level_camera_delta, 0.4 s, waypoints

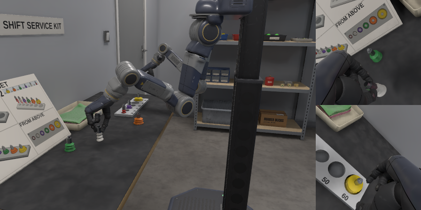R -70 322 1554, 0 100 0, -100 0 6, 24, tips 15 19 125, 15 74 125, 7 43 74, -10 40 66, -21 39 60. L -212 349 867, 0 100 0, 100 0 -9, 3, tips 15 -34 123, 16 -59 125, 7 -44 66, -9 -40 58, -21 -40 53. Base. Camera 448, 0 28 96, 100 -1 0

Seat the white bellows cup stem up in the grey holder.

R530494570500508500499t500500500i500499500m500500500r500500500l500500500 L507471580500511500497t501488496i502512496m500500498r499499499l500499498 B500500500
